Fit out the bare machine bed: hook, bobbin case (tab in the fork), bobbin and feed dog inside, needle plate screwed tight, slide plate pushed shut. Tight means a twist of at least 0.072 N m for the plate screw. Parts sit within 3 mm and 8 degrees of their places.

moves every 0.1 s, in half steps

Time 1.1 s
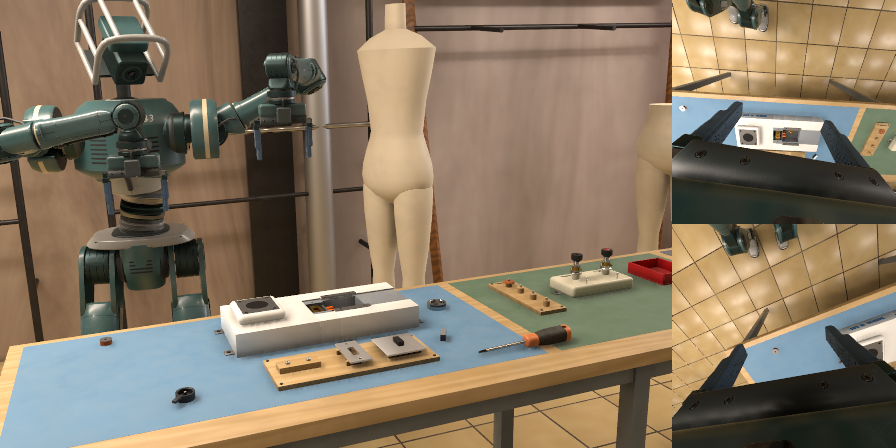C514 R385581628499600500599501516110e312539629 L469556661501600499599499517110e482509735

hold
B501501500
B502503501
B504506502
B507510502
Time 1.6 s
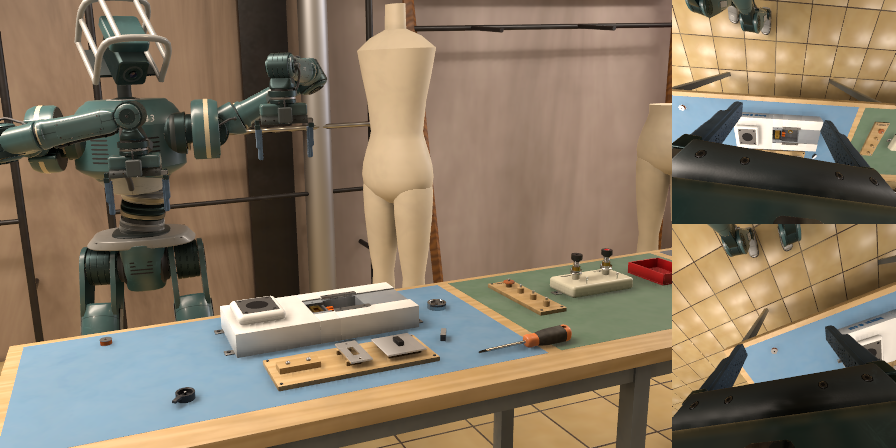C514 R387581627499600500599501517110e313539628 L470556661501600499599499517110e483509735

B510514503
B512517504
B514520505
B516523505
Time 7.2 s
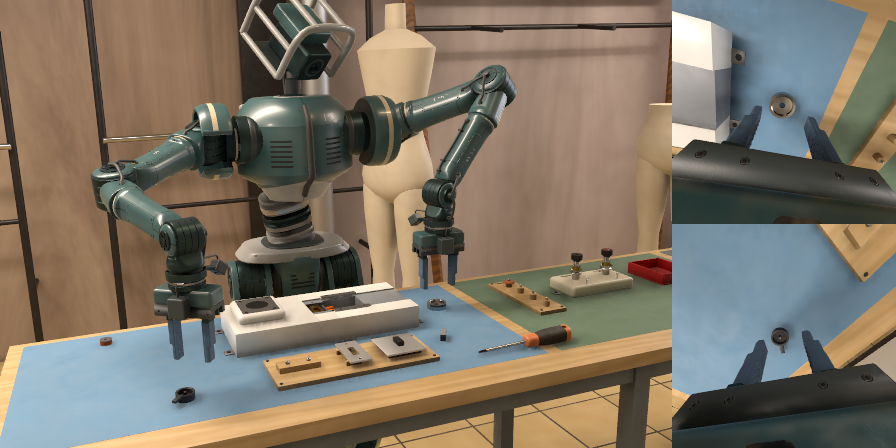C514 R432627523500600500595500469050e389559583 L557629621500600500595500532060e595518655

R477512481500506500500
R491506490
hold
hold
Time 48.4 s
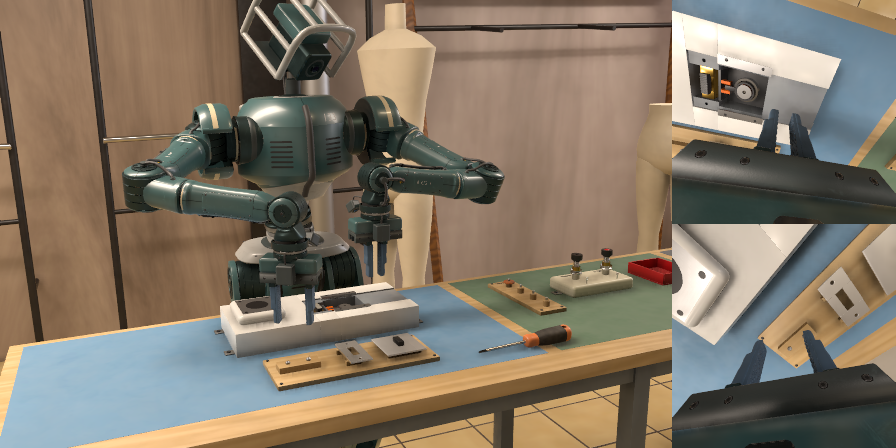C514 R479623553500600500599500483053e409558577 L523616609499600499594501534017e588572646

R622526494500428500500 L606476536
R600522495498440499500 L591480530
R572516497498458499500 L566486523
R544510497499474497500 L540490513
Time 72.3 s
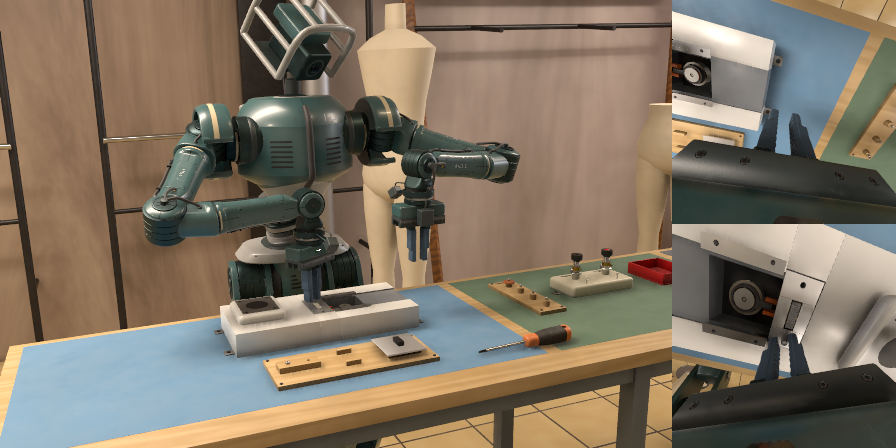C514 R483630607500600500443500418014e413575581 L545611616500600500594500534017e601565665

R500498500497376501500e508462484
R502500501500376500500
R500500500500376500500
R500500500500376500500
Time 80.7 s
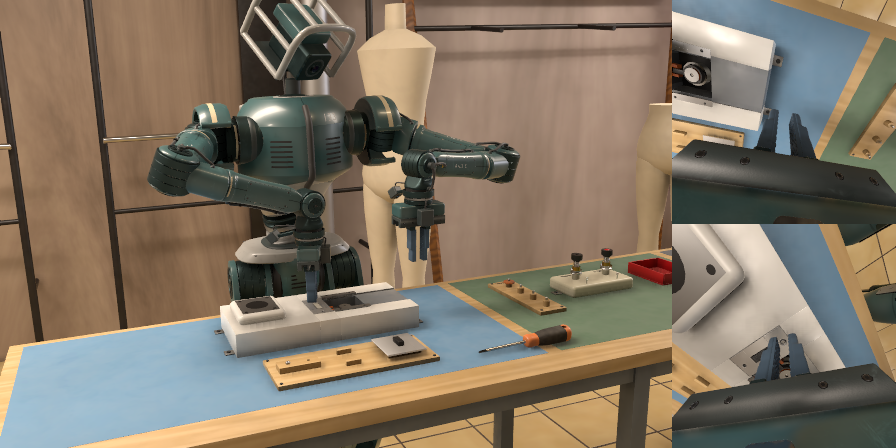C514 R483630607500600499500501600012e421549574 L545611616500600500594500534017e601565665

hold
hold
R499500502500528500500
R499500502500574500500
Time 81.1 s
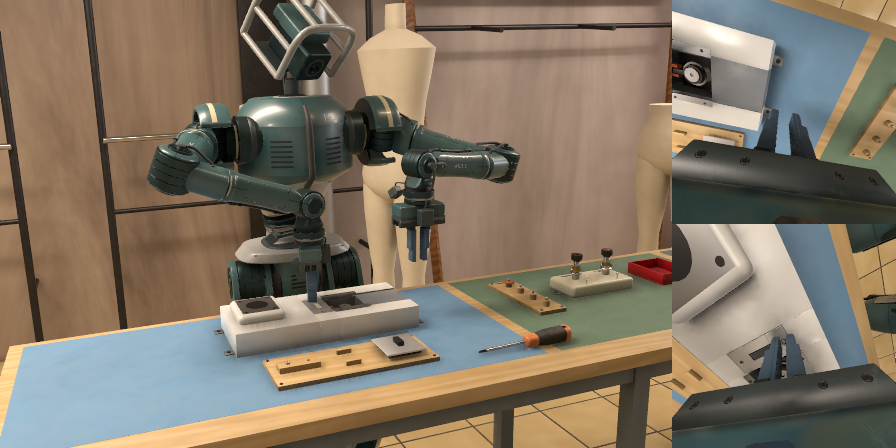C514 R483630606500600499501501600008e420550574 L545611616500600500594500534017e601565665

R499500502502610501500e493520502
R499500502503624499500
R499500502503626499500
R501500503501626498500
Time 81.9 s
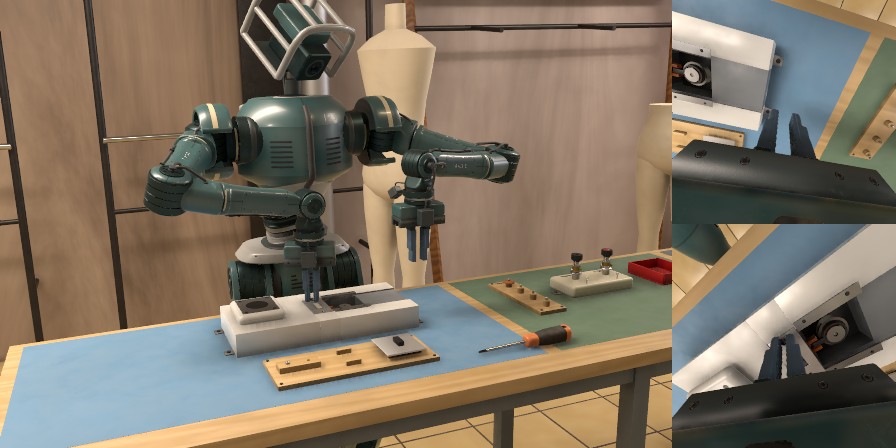C514 R483630606499600499599501483008e416560576 L545611616500600500594500534017e601565665

R501500503501626498500
R501500503501626498500
R502500501501626498500
R502500501501626498500
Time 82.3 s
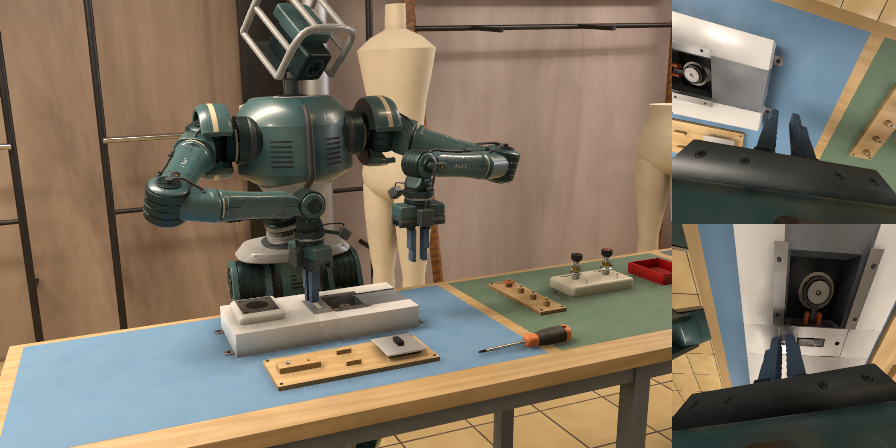C514 R483630606499600500548500413008e415566578 L545611616500600500594500534017e601565665

R502500501501626498500
R502500501501626498500
R502500501501626498500
R502500501501626498500e493528512
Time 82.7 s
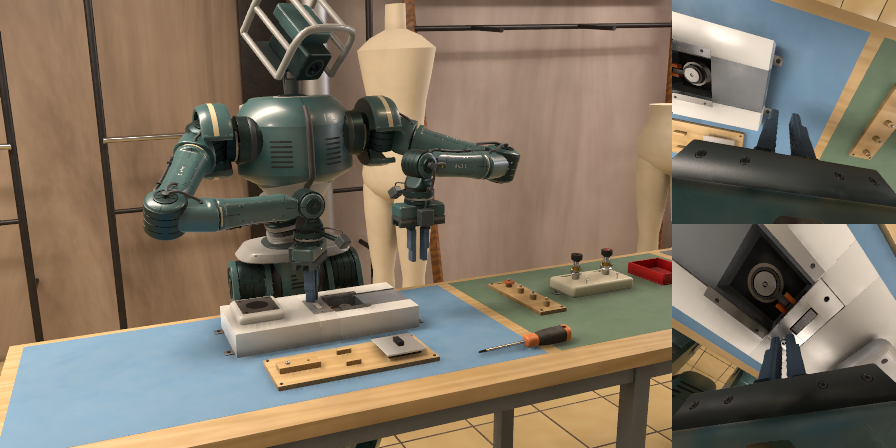C514 R483630607499600500462500407008e413573580 L545611616500600500594500534017e601565665

R502500501501628498500
R502500501501626498500
R503500499501626498500
R501500498501626498500
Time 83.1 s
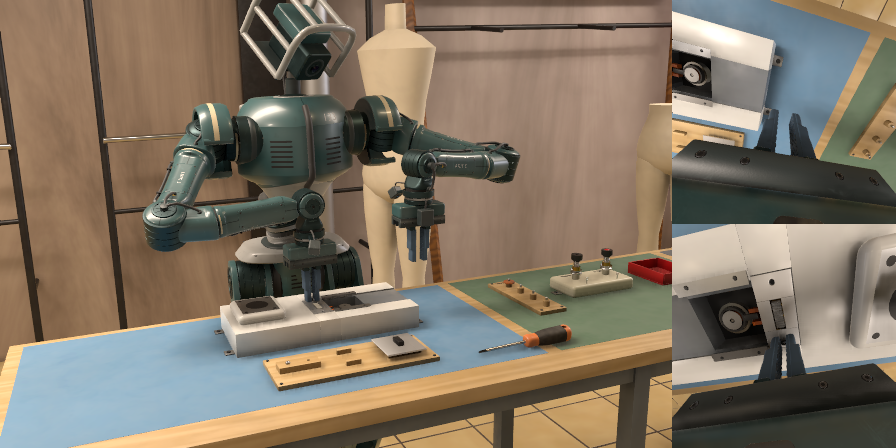C514 R483630607499600500404499473008e412580584 L545611616500600500594500534017e601565665

R501500498500626500500
R501500498500624500500
R501500498500624500500
R501500498501626498500
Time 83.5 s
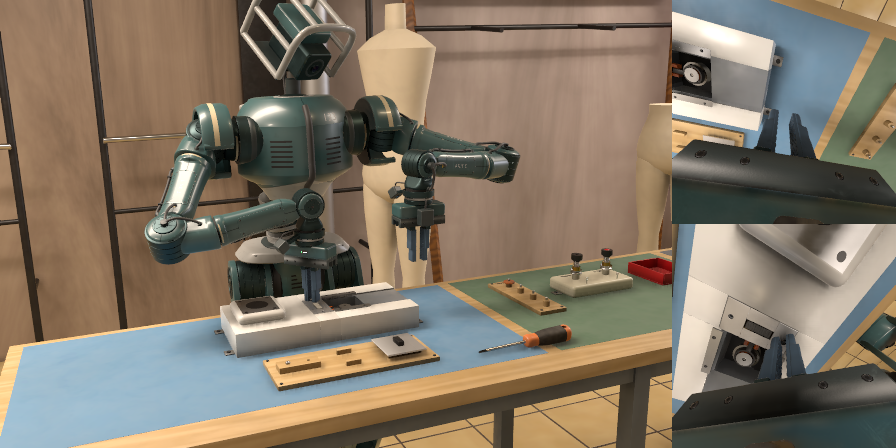C514 R483630607499600500419499559008e412588589 L545611616500600500594500534017e601565666

R501500498499598497500
R501500498498550499500e500510506
hold
hold
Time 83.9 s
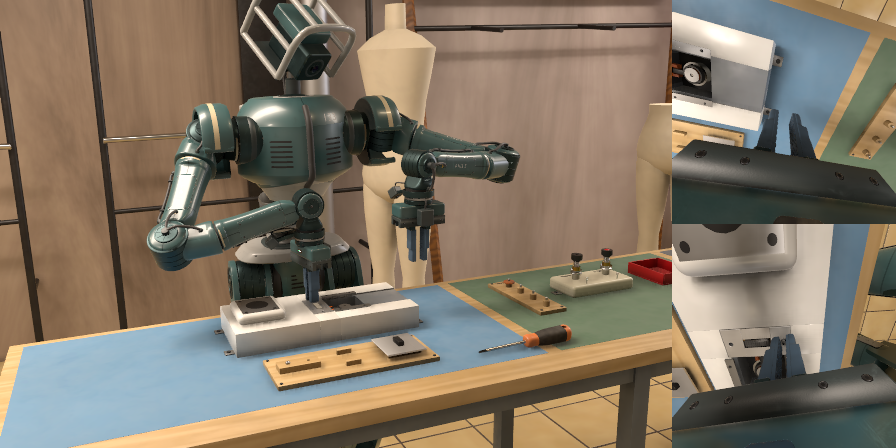C514 R483630607499600500453500588008e412591591 L545611616500600500594500534017e601565665

hold
R501502498500500500510
R501502498500500500506
hold
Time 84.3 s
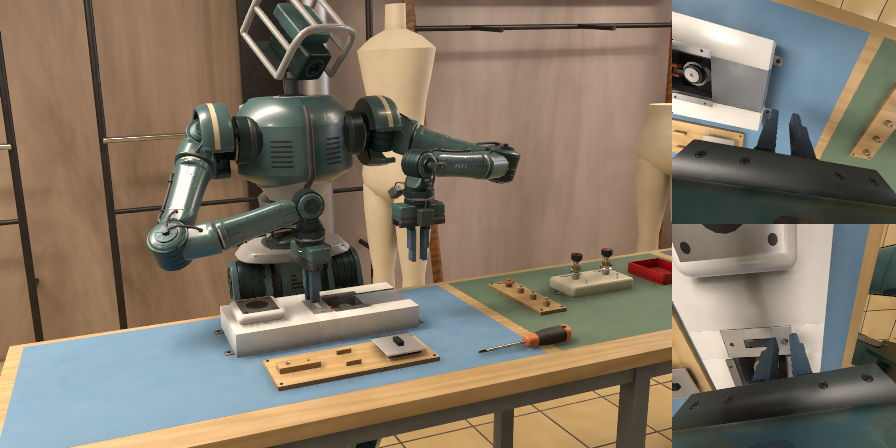C514 R483630606499600500453500588016e412591591 L545611616500600500594500534017e601565665

hold
R500502500500474500500
R500502500500428500500
R498502499500394500500
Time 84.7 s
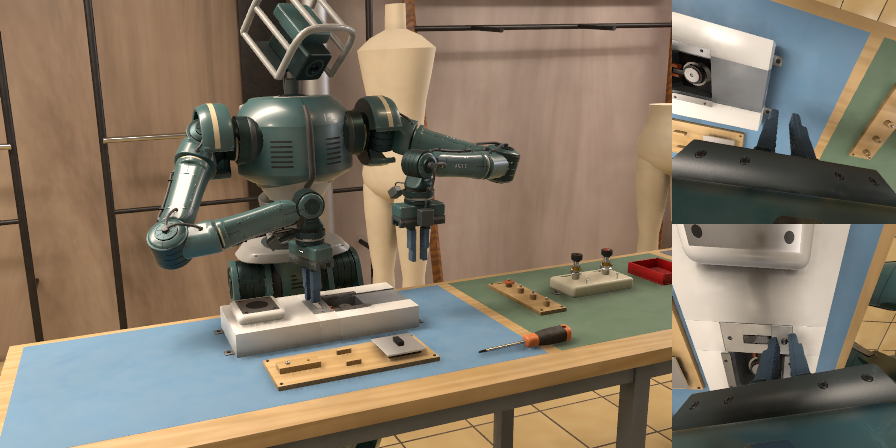C514 R483630607500600500435500576014e412590590 L545611616500600500594500534017e601565665

R498502499500384500500
R498502499497384501500
R500502500497384501500
R499502497500384500500
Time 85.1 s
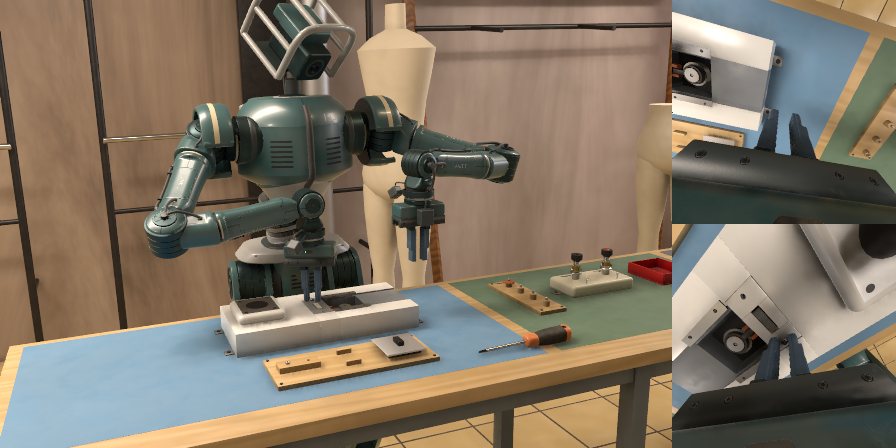C514 R483630607499600499400499502014e412582585 L545611616500600500594500534017e601565665

R498502499500384500500
R498502499500384500500
R501502498499384502500
R501502498499384502500e504464482
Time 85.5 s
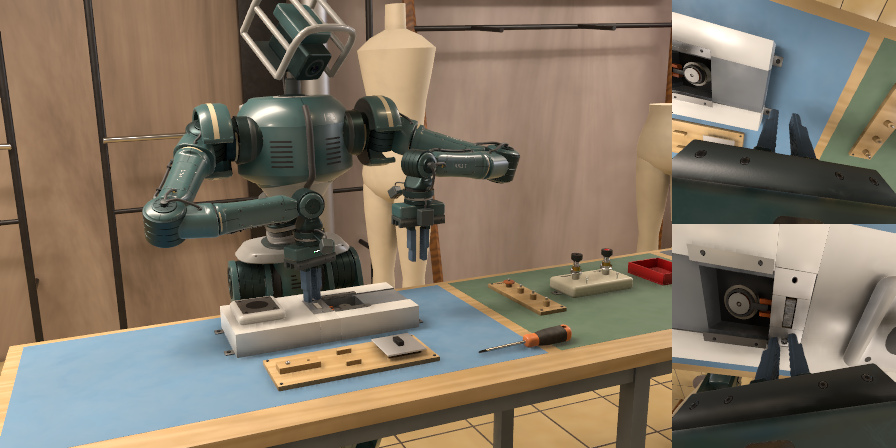C514 R483630607499600500431499427014e413576582 L545611616500600500594500534017e601565665

R501502498500382500500
R497502501500382500500
R497502501500384500500
R499502502499384502500
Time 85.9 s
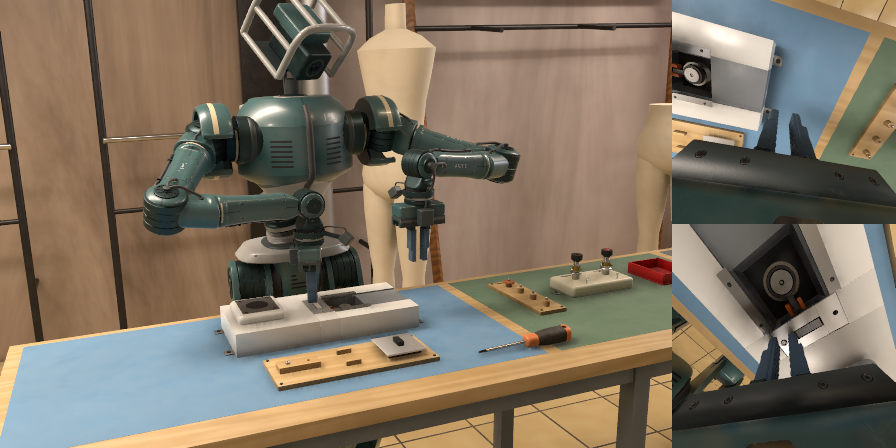C514 R483630607500600500509500400014e414569579 L545611616500600500594500534017e601565665

R500502500499384502500
R498502499500384500500
R498502499500384500500
R498502499498408499486
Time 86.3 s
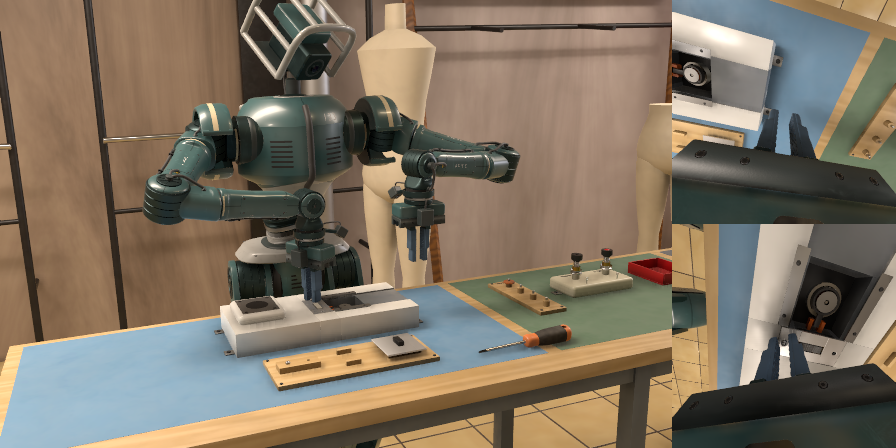C514 R483630607500600500580500440014e415563577 L545611616500600500594500534017e601565665

R501502498498452499500e506484496
R501502498
hold
R501502498500526500500
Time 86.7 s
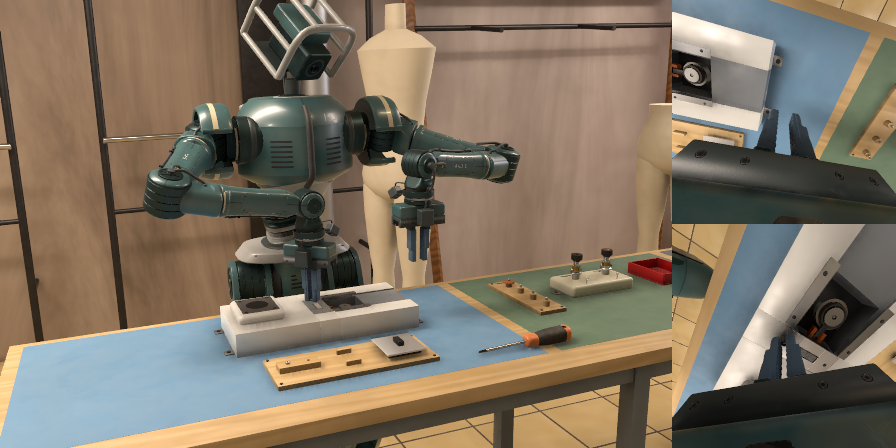C514 R483630607500600500591500458008e416561576 L545611616500600500594500534017e601565665

R501502498500570500500
R501502498500606500500
R499502497500618500500
R498502499500618500500
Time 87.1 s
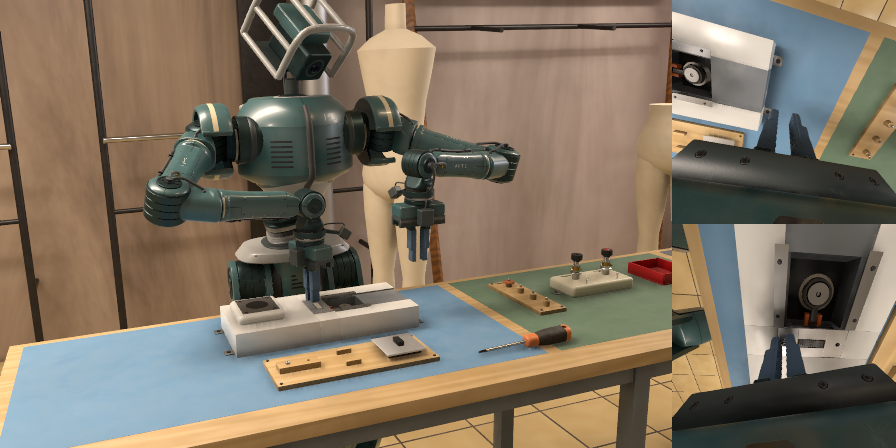C514 R483630607500600500549500413008e415566578 L545611616500600500594500534017e601565665

R498502499501620498500
R498502499501620498500e491530512
R498502499501620498500
R497502501502618501500
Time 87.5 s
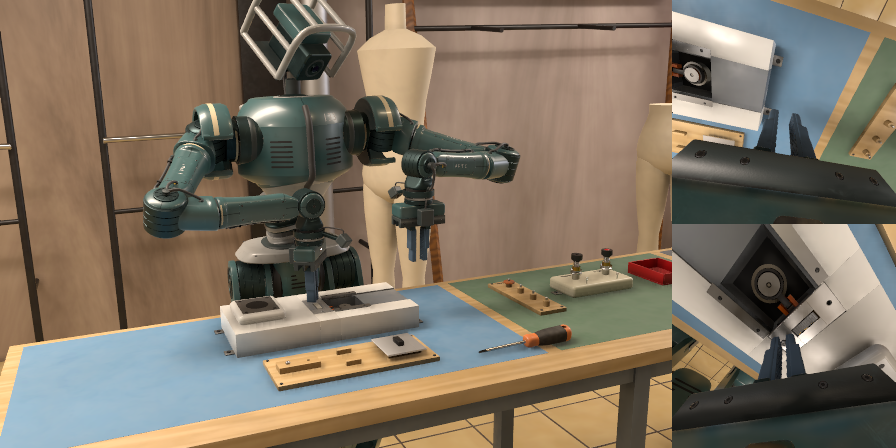C514 R483630606500600499468500405008e413572580 L545611616500600500594500534017e601565665

R497502501502618501500
R499502502502618501500
R499502502500618500500
R499502502501620498500e496530516
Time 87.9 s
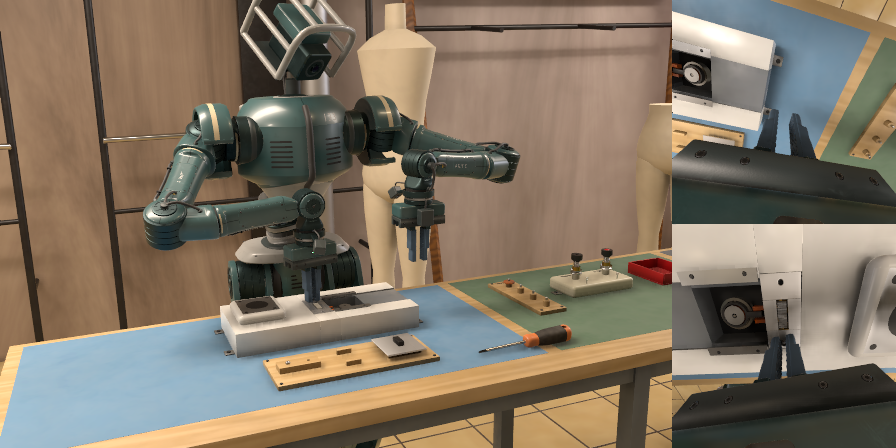C514 R483630606499600499408499460008e412579583 L545611616500600500594500534017e601565665

R499502502501620498500
R499502502501618498500
R501502503501618498500
R501502503501620498500
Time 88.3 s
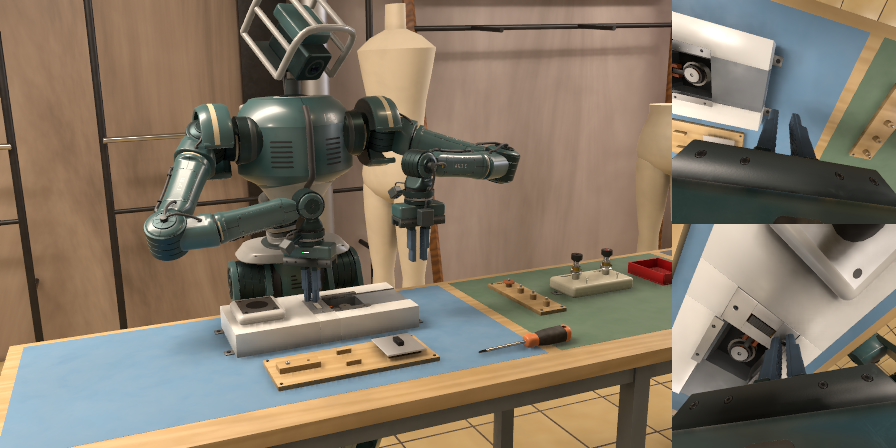C514 R483630606499600499409500542008e412586587 L545611616500600500594500534017e601565665

R502502501501620498500
R502502501501594498500
R502504501501550498500
hold
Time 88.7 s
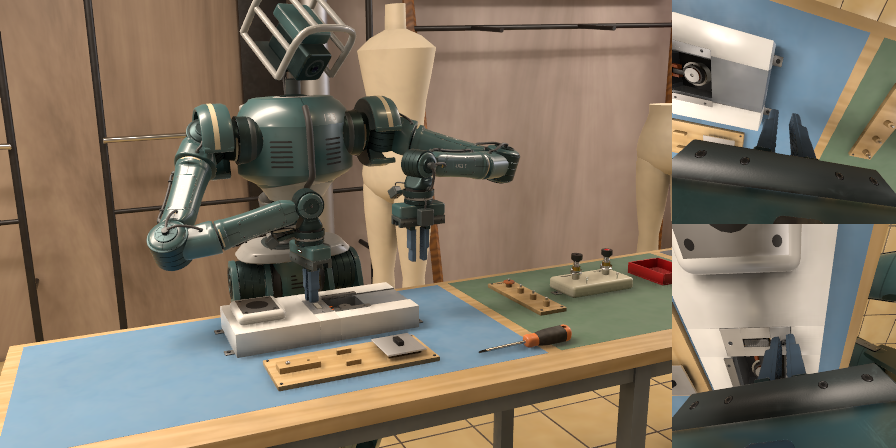C514 R483630607499600499451500587008e412592591 L545611616500600500594500534017e601565665

hold
R502502501501502498510
R502502501501502498508
hold
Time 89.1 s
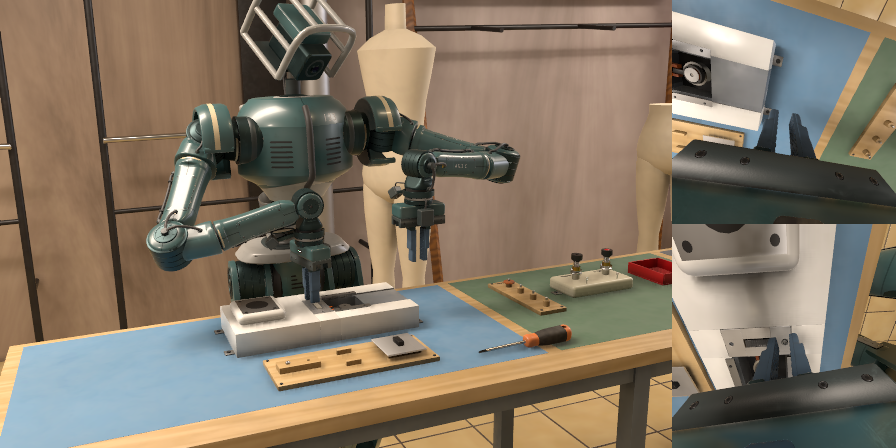C514 R483630607500600500452500587017e412592591 L545611616500600500594500534017e601565665

hold
hold
R500496500
R500486496500498500500
R498470476500484500500
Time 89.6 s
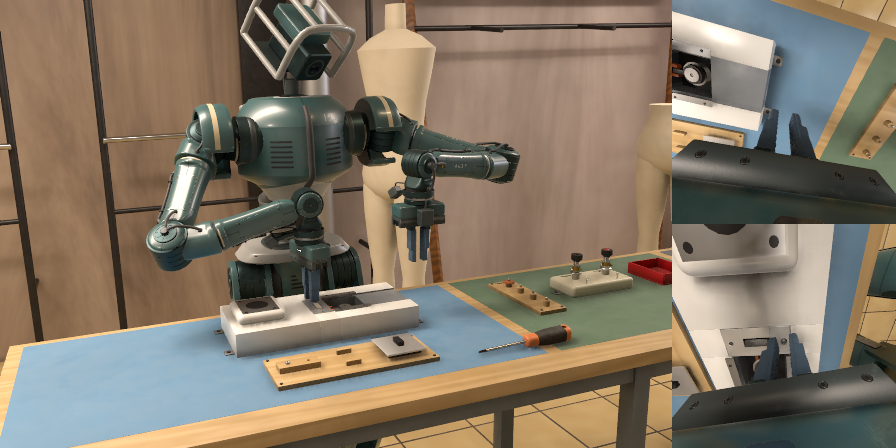C514 R483630607500600500451500587016e412591591 L545611616500600500594500534017e601565665

R495460451500466500510
R489464421500446500500
R487472403500430500500
R484480394500422500500
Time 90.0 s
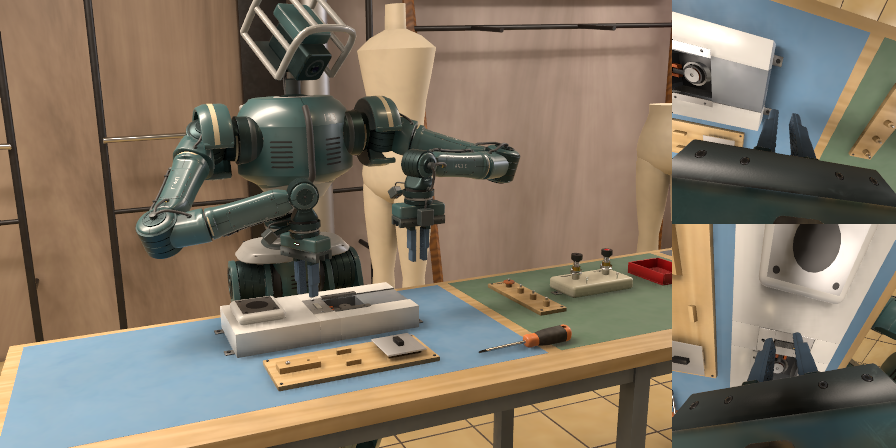C514 R481622592500600500424500565026e408582585 L545611616500600500594500534017e601565665

R485486392497420501500
R485496392497422501500
R485508392498422499500
R485518392500420500500
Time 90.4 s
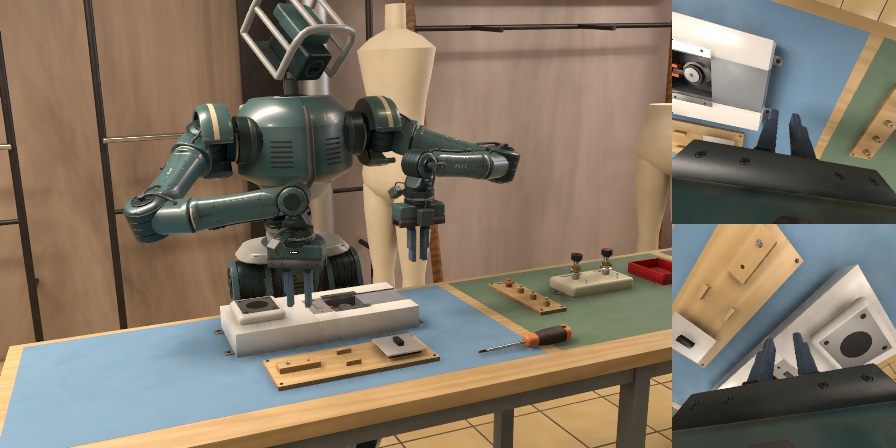C514 R478621569500600500401500514026e404573582 L545611616500600500594500534017e601565665

R485524392498420499500
R487526397498422499500
R488524406497430501500
R491518428497446501500
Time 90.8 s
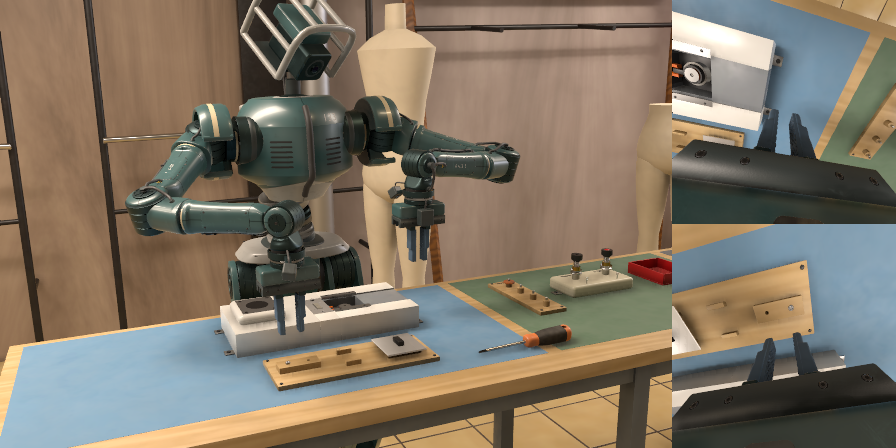C514 R474626547500600500408500461026e407570580 L545611616500600500594500534017e601565665

R494514453498464499500
R498508476498478499500
R500504487
R500502496500496500500
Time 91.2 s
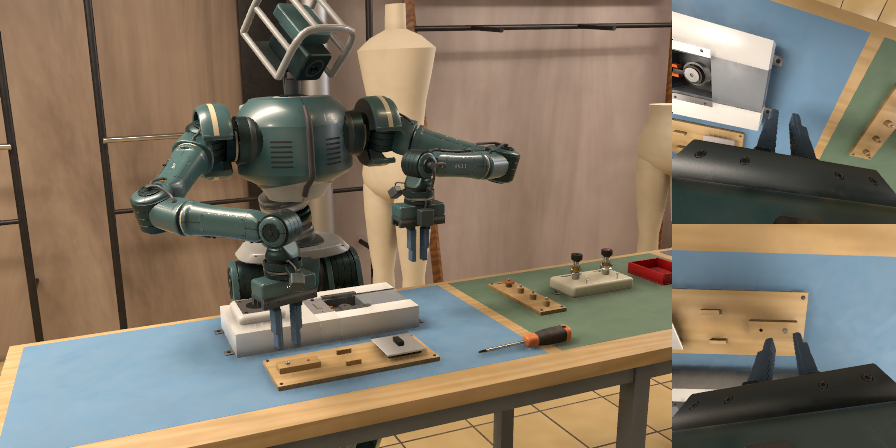C514 R473628541500600500417500445026e409569579 L545611616500600500594500534017e601565665

hold
R500500500
hold
hold
R499528502500500500489
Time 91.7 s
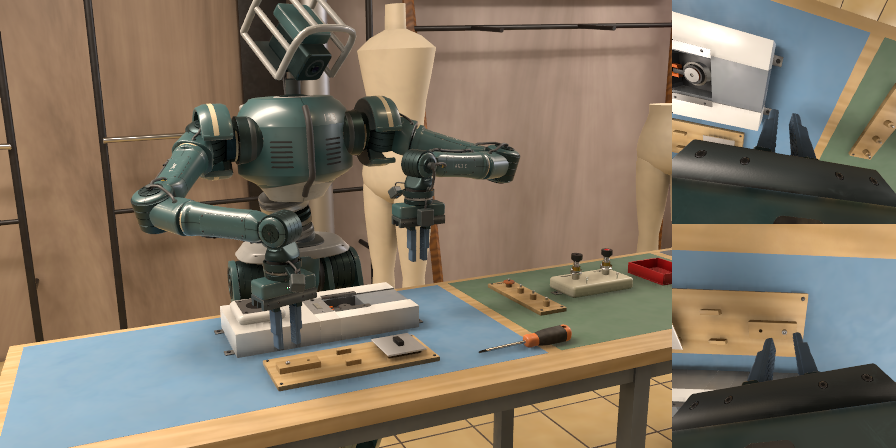C514 R473629540500600500417500444025e409569579 L545611616500600500594500534017e601565665

R497552503
R497550503
R499530502
R500514500
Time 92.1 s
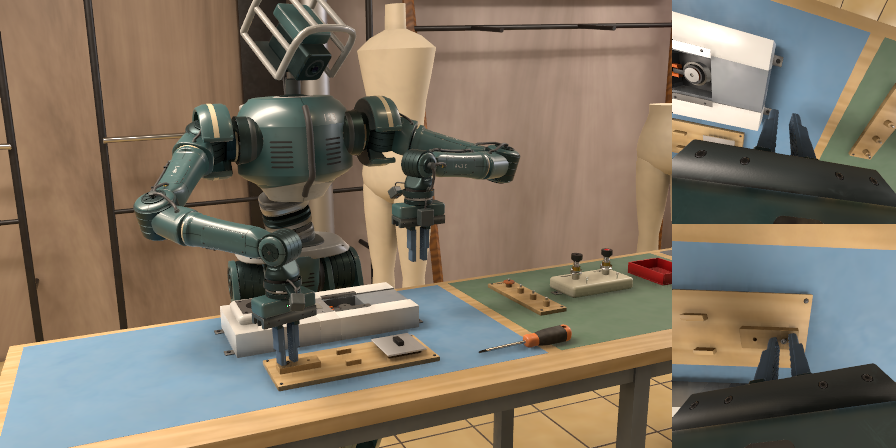C514 R473637541500600500417500444015e410573580 L545611616500600500594500534017e601565665

hold
hold
R500500500500500500485
hold
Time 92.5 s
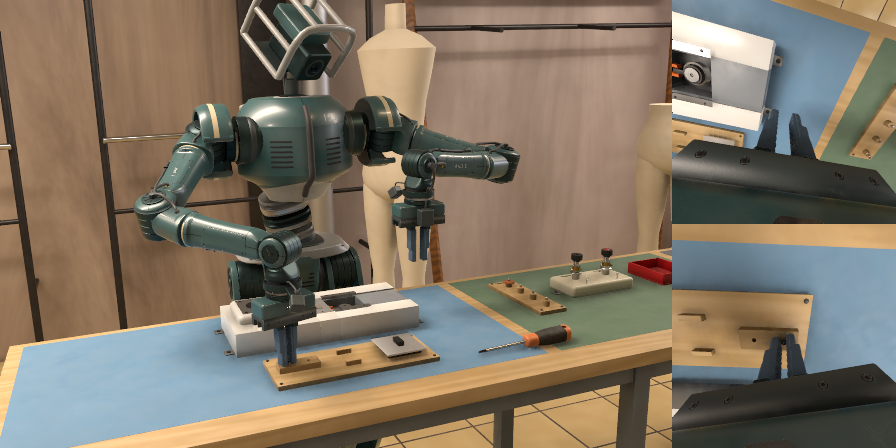C514 R473638541500600500417500444009e410573581 L545611616500600500594500534017e601565665

hold
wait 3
R500486500
R503472503500498500500
R507460520499486502500
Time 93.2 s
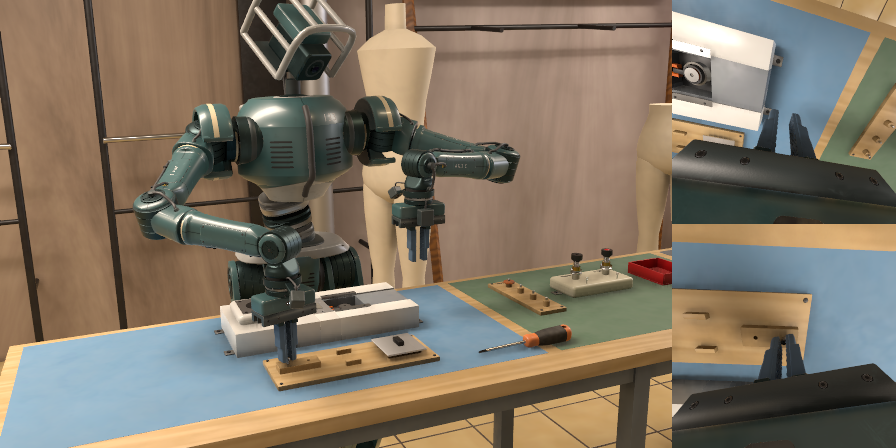C514 R473635541500600500418500443008e409572580 L545611616500600500594500534017e601565665

R512458541499470502500
R520460565500450500500
R528466585500434500500
R533472596500426500500
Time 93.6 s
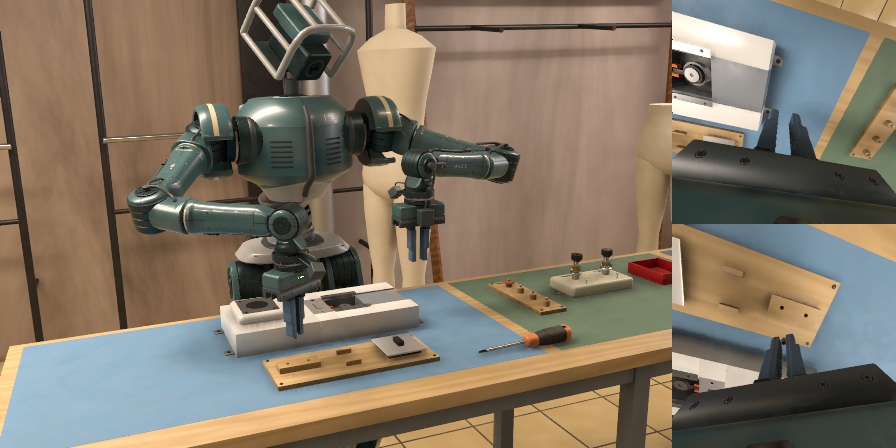C514 R477627553500600499441499420008e407569580 L545611616500600500594500534017e601565665

R532476597501422503500
R531484599501422503500
R532490597502424501500
R531498595502428501500
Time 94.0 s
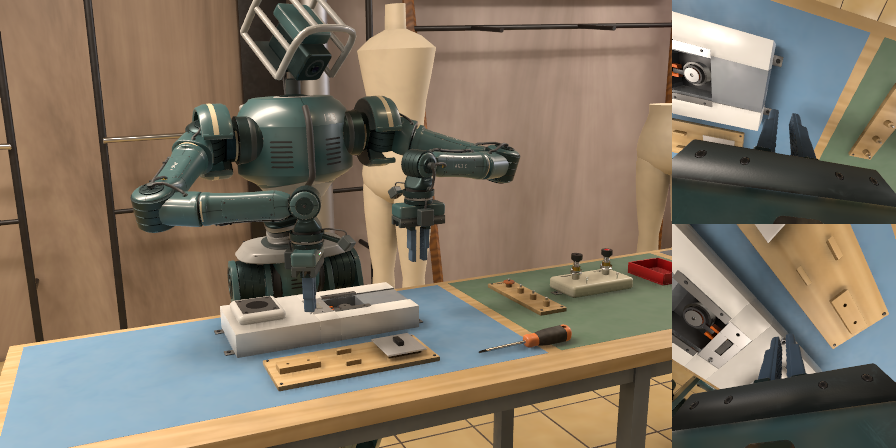C514 R483623571499600499486499401008e409568579 L545611616500600500594500534017e601565665

R528504585502434501500
R521514563500450500500
R515520540500468500500
R507516520500484500500
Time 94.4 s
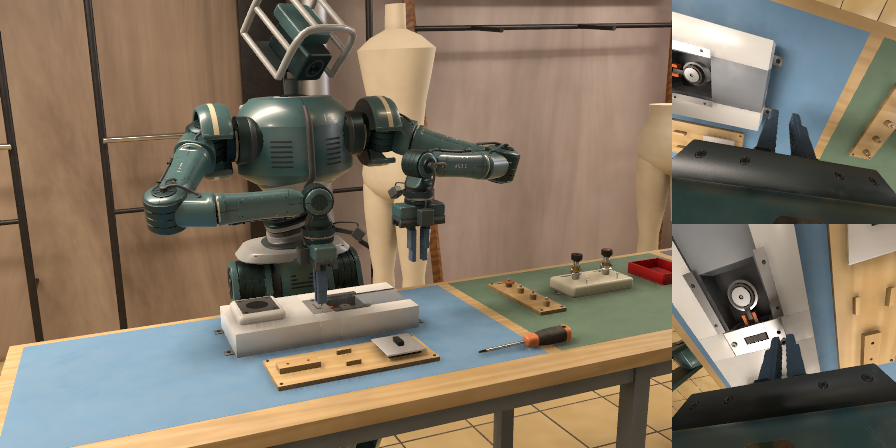C514 R489625588499600499530500405008e415570579 L545611616500600500594500534017e601565665

R503510510
hold
R500502500501500498500
hold
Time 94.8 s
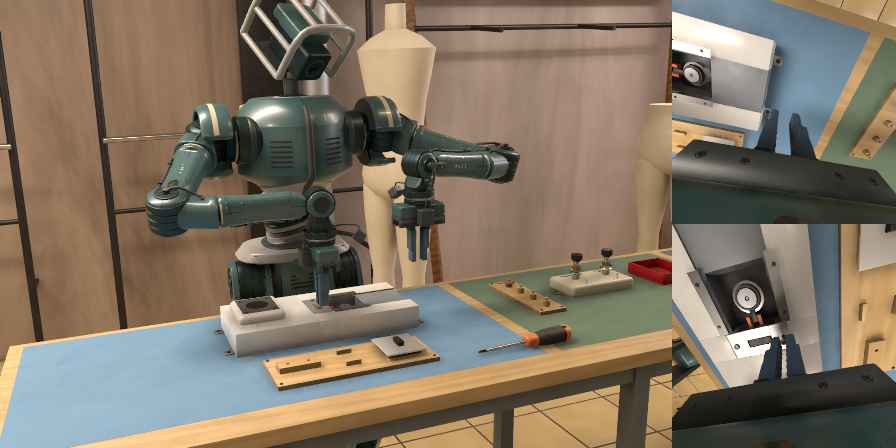C514 R489626589500600500533500406008e415571579 L545611616500600500594500534017e601565665

hold
hold
R500504500
R497510501
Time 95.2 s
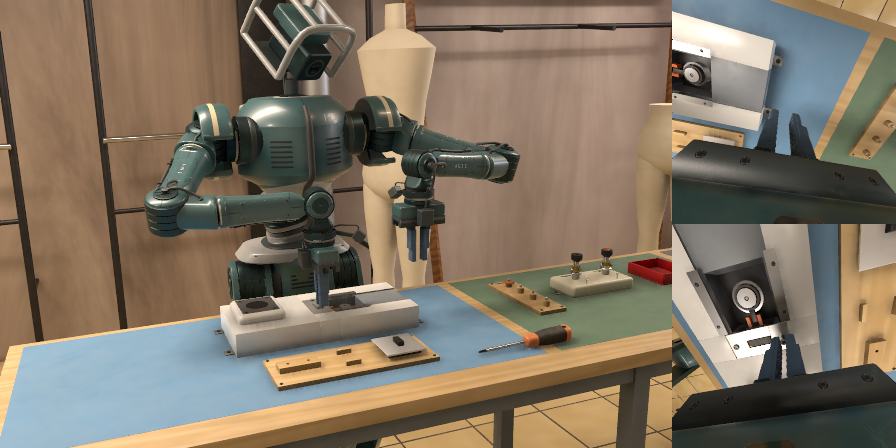C514 R489627589500600500533500406008e415571579 L545611616500600500594500534017e601565665

R497514501
R498514499
R500510500
R500504500501500503500
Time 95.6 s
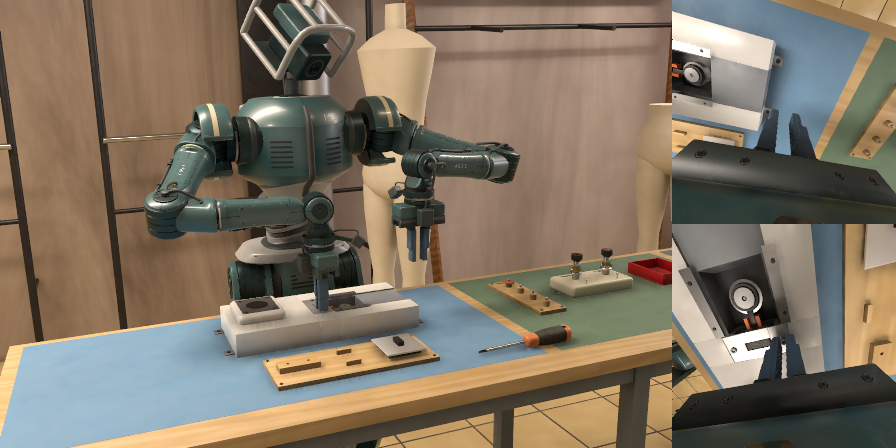C514 R489629589500600500533500406008e414572580 L545611616500600500594500534017e601565665

hold
R500500500500500500500
hold
hold
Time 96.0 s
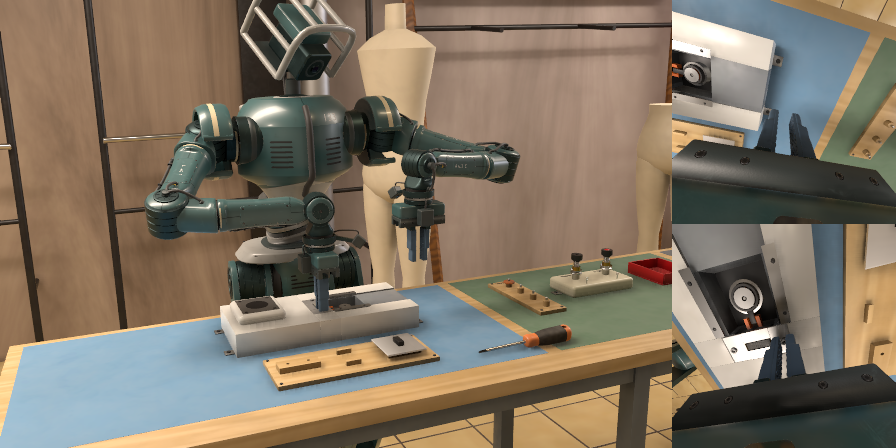C514 R489629589499600500533500406008e415572580 L545611616500600500594500534017e601565665

R500502500
R500506500500508500500
R500506500500548500500
R500504500500592500500
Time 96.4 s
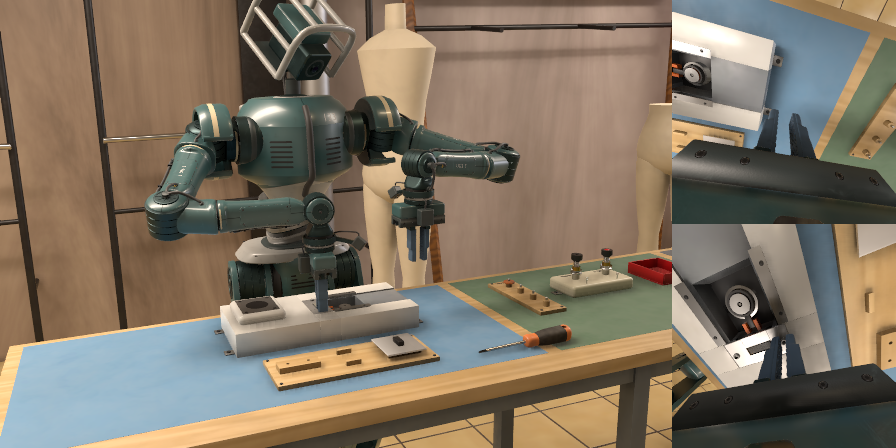C514 R489630589499600500511500401008e415573580 L545611616500600500594500534017e601565665

R500504500500618500500
R500504500500622500500
R500504500500622500500
R500504500501624498500
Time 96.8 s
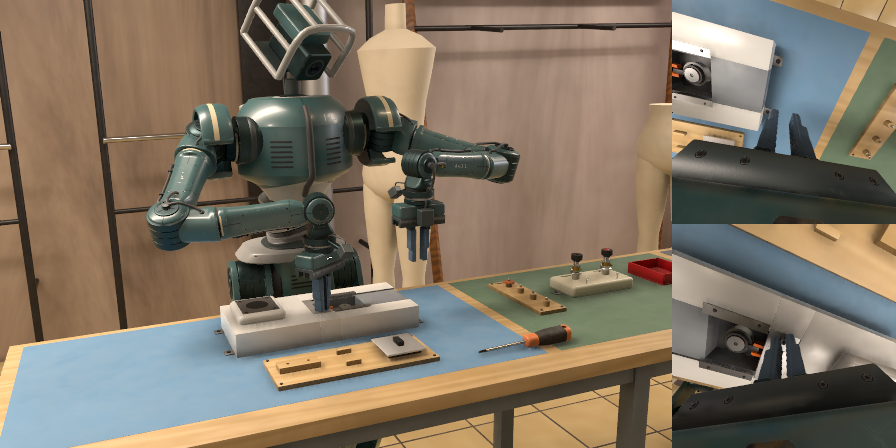C514 R489630589499600500431499427008e415578582 L545611616500600500594500534017e601565665

R500504500501624498500
R500504500500622500500
R500504500502622501500
R500504500502624501500
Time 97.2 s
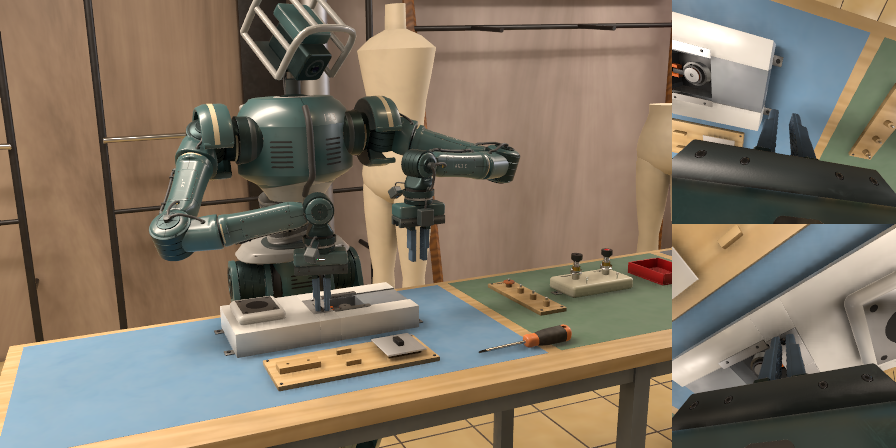C514 R489630589499600500400499506008e415585586 L545611616500600500594500534017e601565665

R500504500500624500500e504512508
R501504498500624500500e500506504
R501504498501622498500
R501504498501614498500
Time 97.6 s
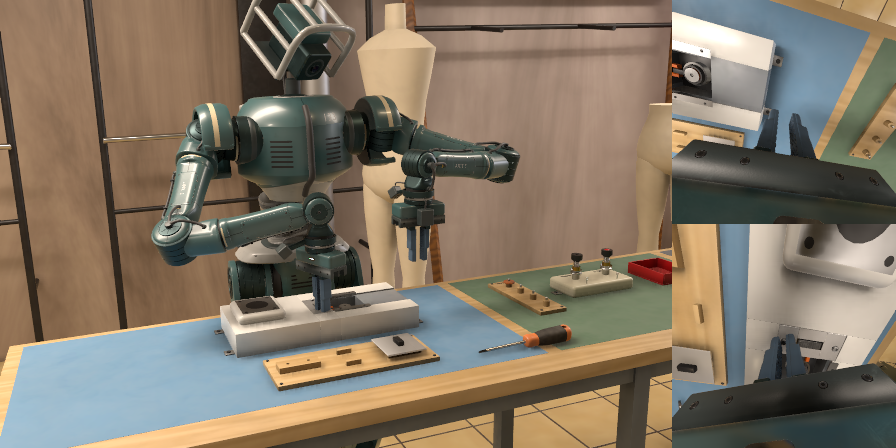C514 R489630589500600500440500580008e416588588 L545611616500600500594500534017e601565665

R501500498500574500500
R501496498500530500500
hold
hold
hold
